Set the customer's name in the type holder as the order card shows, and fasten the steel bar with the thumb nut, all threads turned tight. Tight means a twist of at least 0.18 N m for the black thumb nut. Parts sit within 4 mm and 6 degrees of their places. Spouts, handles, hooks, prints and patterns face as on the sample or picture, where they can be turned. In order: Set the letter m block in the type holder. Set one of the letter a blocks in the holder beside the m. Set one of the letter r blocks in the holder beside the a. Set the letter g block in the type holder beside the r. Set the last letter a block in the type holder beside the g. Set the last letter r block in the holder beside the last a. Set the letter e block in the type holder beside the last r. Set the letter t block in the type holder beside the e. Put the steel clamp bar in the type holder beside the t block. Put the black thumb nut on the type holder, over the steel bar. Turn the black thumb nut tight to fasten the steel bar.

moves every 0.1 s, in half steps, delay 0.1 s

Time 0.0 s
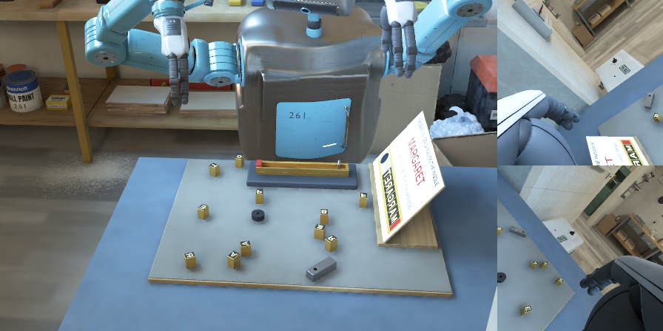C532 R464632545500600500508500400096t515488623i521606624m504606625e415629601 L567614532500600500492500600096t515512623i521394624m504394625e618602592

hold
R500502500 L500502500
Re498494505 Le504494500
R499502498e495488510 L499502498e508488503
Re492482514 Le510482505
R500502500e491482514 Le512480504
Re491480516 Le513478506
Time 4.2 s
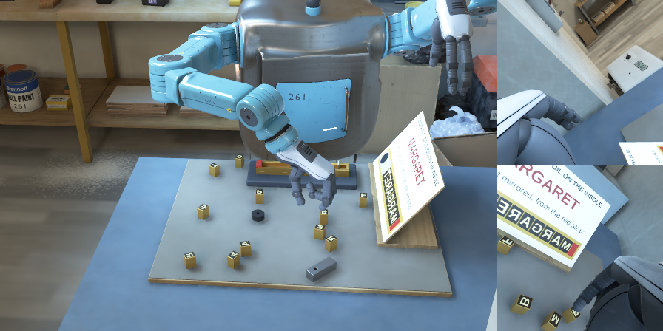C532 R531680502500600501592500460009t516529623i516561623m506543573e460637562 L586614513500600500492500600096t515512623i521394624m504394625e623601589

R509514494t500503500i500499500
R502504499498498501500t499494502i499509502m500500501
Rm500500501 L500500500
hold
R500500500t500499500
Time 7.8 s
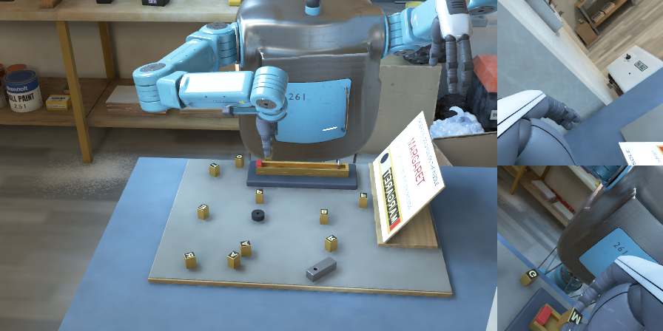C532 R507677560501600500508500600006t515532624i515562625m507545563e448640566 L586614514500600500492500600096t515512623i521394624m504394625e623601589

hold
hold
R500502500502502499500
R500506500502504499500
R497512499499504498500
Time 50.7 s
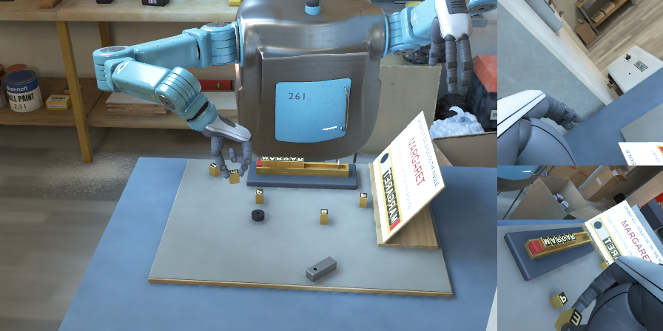C532 R493676534499599486600502505006t515531624i516561625m506544567e420637587 L586614514500600500492500600096t515512623i521394624m504394625e623600590

R563500535499580498500m500500497e493468516
R560500532499576498500
R558498533499574498500
R558500533499574498500m500501499
R560500532499576498500e558450456
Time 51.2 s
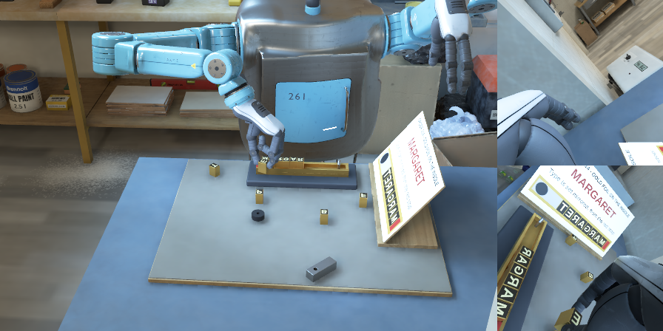C532 R508676544490599489580502440006t515531624i516561625m506544564e424628585 L586614514500600500492500600096t515512623i521394624m504394625e623600590

R559498530499578496500e586442447
R565498535499586498500e619438436
R571500539499594498500e653438436
R570502535497590499500e661450450
R560506532497578499500e644472467
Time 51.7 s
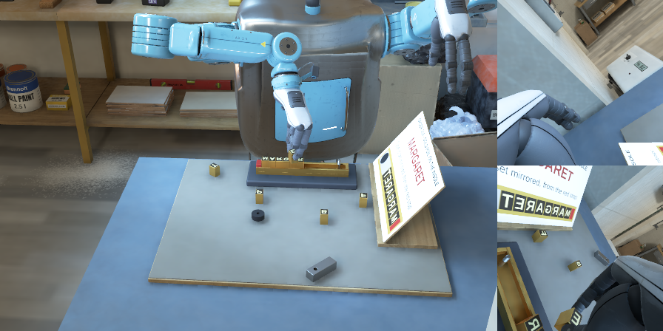C532 R527676554485599499508500400006t515531624i516561625m506544563e457613570 L586614514500600500492500600096t515512623i521394624m504394625e623600590

R539510523500554500500e603490483
R522508513500530500500
R509506505500514500500
hold
hold
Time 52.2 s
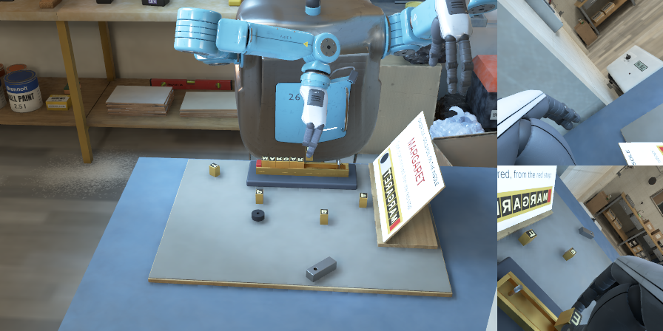C532 R531678557485599501487499401006t515531624i516561625m506544563e472612568 L586614514500600500492500600096t515512623i521394624m504394625e623600590

hold
R501502502
R501506502499500498500
R501510502
R501516502
R501522502499500503500
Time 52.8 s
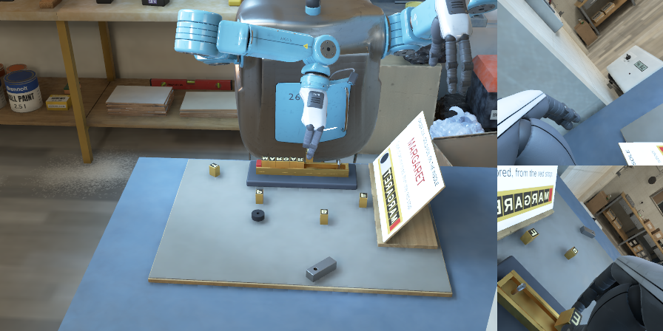C532 R531680557486599501487499401006t515531624i516561625m506544563e473613567 L586614514500600500492500600096t515512623i521394624m504394625e623600590

R501524502
R498520501
R496516501t501510497i501491497
R494510500t500503499i500497499
Rt500499500i500501500
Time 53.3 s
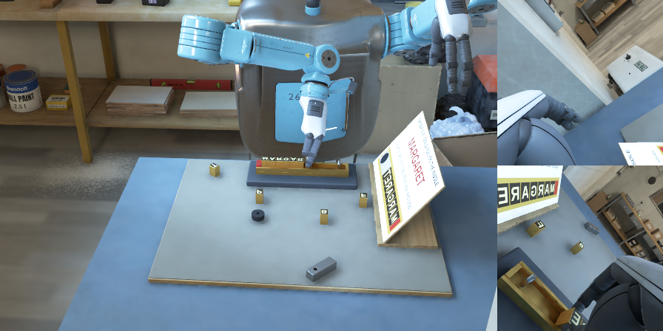C532 R531685557485599501487499401007t515531624i515562625m506544563e474615566 L586614514500600500492500600096t515512623i521394624m504394625e623600590

R498502501t500498500i500501500
Rt500498500i500501500
R500500500t500498500i500502500
Rt500496500i500505500m500500502
Rt500496500i500505500m500499505
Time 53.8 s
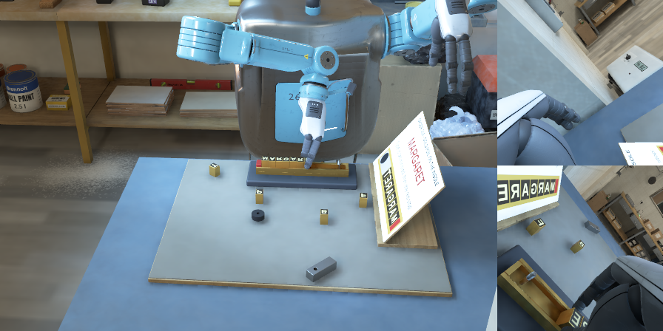C532 R531685558485599501487499401012t515528624i515565625m506544563e473616566 L586614514500600500492500600096t515512623i521394624m504394625e623600590

Rm500499504
Rm500499507
R499492498i500501500m500498504
R497484497m500499504
R479470489500490496500m500500502
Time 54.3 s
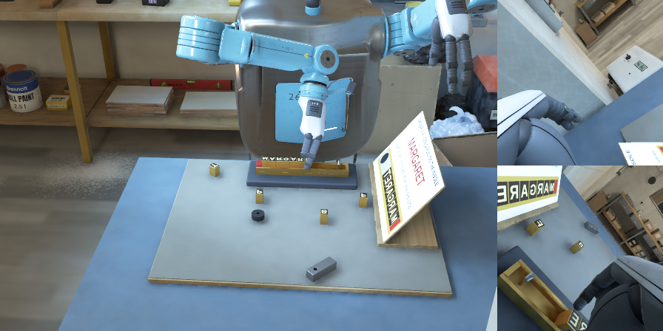C532 R530684557485599501487499401015t515525624i515569625m506542571e473615566 L586614514500600500492500600096t515512623i521394624m504394625e623600590

R454460477502478493500
R421462464500464489500m500501502e353500541
R399474456500454485500
R385486466504446483500e302552597
R379498481507442484500m500501501e317574624
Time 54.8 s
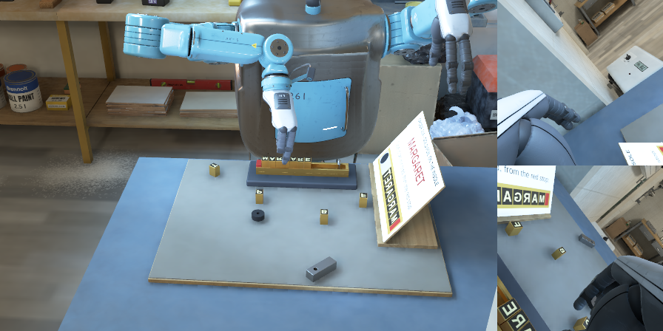C532 R510676549496600499521500402016t515525624i515570625m506543573e433619580 L586614514500600500492500600096t515512623i521394624m504394625e623600590

R379502505507442484500e347584642
R379506531507442484500
R389512546508446486500
R404524551508452488500
R429528543508462493500
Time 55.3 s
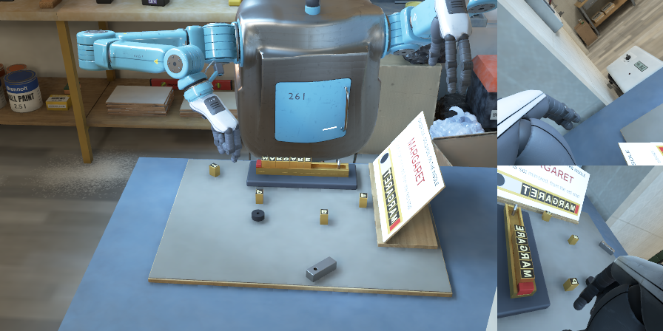C532 R479680558510599508568499427016t515525624i515570625m506544574e405641617 L586614514500600500492500600096t515512623i521394624m504394625e623600590

R457522528505476496500
R480516514504488499500
hold
hold
hold
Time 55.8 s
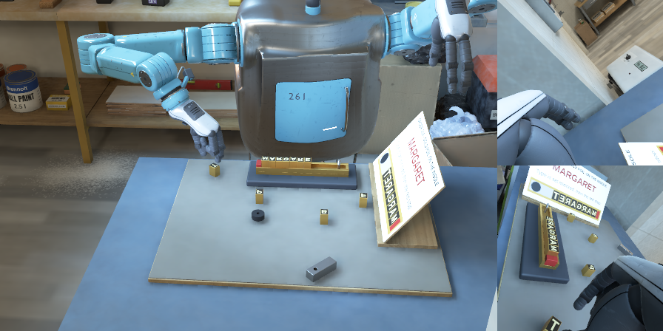C532 R475682561511599510574499432016t515525624i515570625m506544574e403645624 L586614514500600500492500600096t515512623i521394624m504394625e623600590

R501504502501500502500
R501510504501500504500
R502520506
R503528507
R506532509
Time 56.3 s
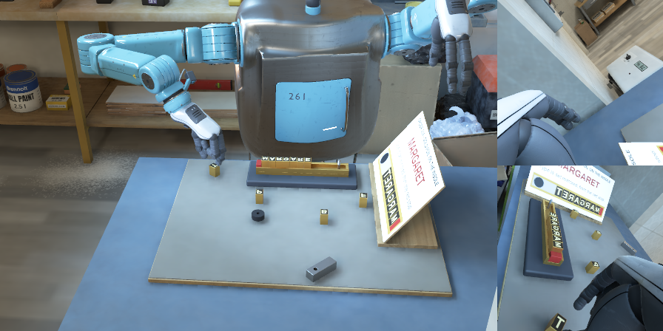C532 R475687562509599511574501432016t515525624i515570625m506544574e403645624 L586614514500600500492500600096t515512623i521394624m504394625e623600590

R506530509t501502500i500498500
R505522507t501504500i500495500
R503514503t500504500
Ri500495500
R500502500t500503500i500495500
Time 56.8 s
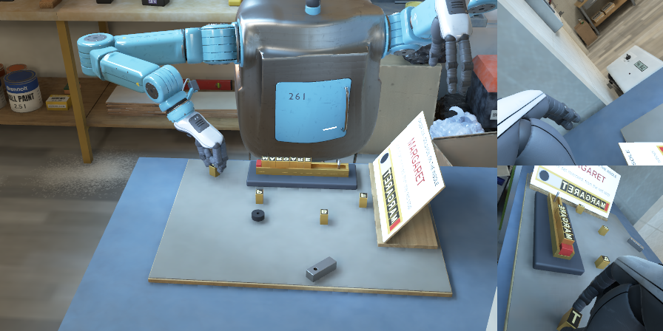C532 R476691563509599511574501432010t515529624i516565625m506544574e403646624 L586614514500600500492500600096t515512623i521394624m504394625e623600590

Ri500495500
Rt500503500i500495500
R500498500t500501500i500497499
R500490500t500506499i501493498m500500498
R504476499500502500500t501511497i502489496m500500497
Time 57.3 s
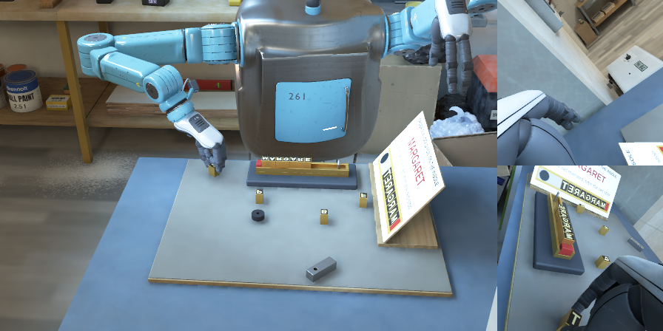C532 R476691563509599511574501432008t515529624i515561625m506544574e403646625 L586614514500600500492500600096t515512623i521394624m504394625e623600590

R520452486500510500500t501513496i502488496
R542432471500518500500t501514496i502487496m500500497
R573426450500534500500m500500497
R598434438501548502500m500500497e552422381
R617454443500556500500m500500497e574406372
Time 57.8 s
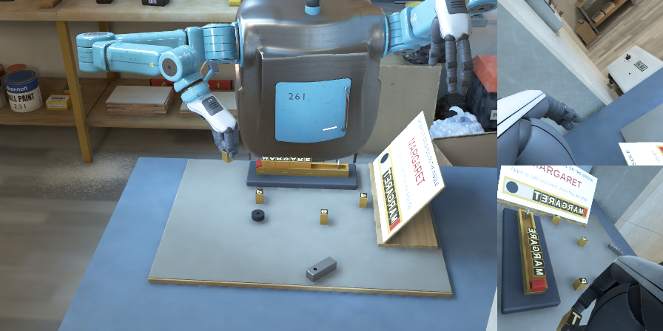C532 R494673552511599509551502414006t515530624i516560625m507544569e409635606 L586614513500600500492500600096t515512623i521394624m504394625e623600590

R627474461498560501500
R633492493498560501500m500500497
R634504518497560499500
R623520535499554498500m500500497e665438411
R604530541499546498500e657456436
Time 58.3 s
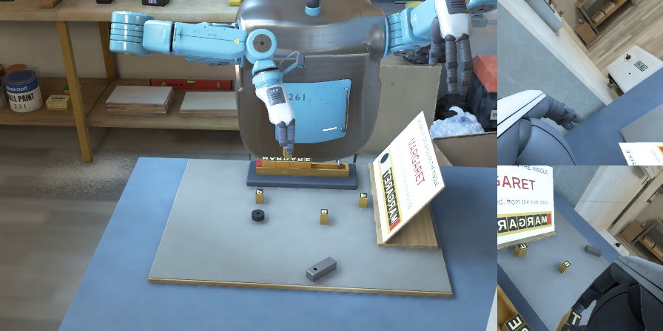C532 R525673552513599503506502400007t515530624i516560625m507544565e444613576 L586614513500600500492500600096t515512623i521394624m504394625e622600590

R571530532499530498500
R538524520499516498500i502488496m500501498
R514512508499508498500
hold
hold
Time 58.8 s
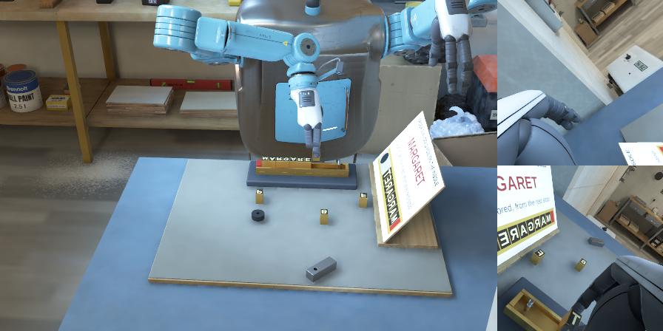C532 R535678557514599500490501400007t515530624i516560625m507545563e461611570 L586614514500600500492500600096t515512623i521394624m504394625e623600590

R500500500
hold
R500502500
R500504500500502500500
R500510500501504502500
R502516499499504503500
R500520500
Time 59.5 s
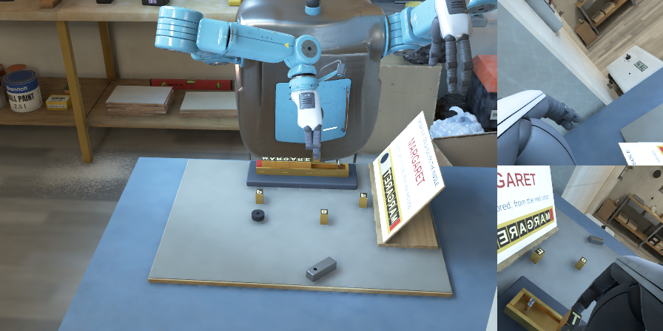C532 R535681557513599499488501401007t515530624i516560625m507545563e463612569 L586614514500600500492500600096t515512623i521394624m504394625e623600590

R498520501
R496518501
R496516501t502510497i502491497
R496512501t500503499i500497499
Rt500499500i499500500
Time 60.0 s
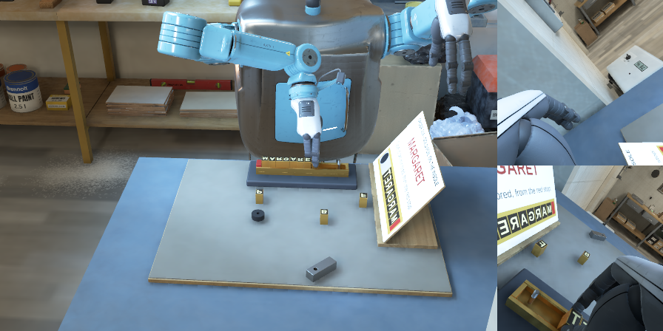C532 R534685557513599499488500401007t515531624i516561626m507545563e464614568 L586614513500600500492500600096t515512623i521394624m504394625e623600590

R498502501t500498500i500501500
Rt500498500i500501500
Rt500497500i500502500
Rt500494500i500507499m500500502
Rt500496500i500507499
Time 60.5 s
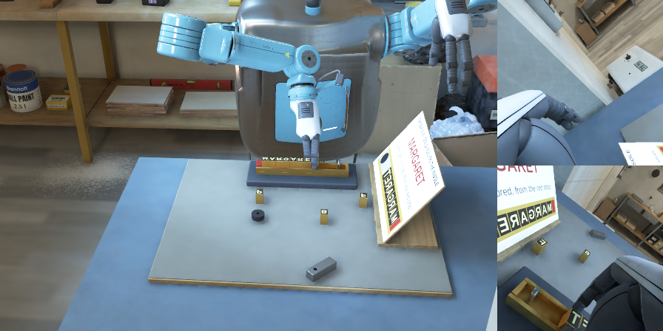C532 R534685557513599499488500401015t515525624i515566625m507545564e463614568 L586614514500600500492500600096t515512623i521394624m504394625e623600590

Ri500505499m500499507
R499498498i500502500m500500506
R499492498m499500506
R500486500m499499505
R500478500i500499500
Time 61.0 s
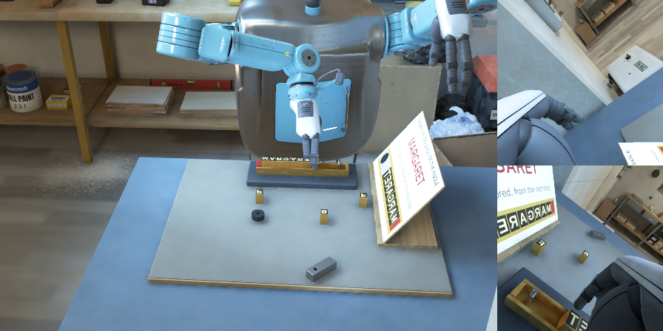C532 R534684557513599499488500401018t515524624i515570625m506544571e463614568 L586614514500600500492500600096t515512623i521394624m504394625e623600590

R500472500m500499503
R500474500e498480512
R500482500
hold
R500498500
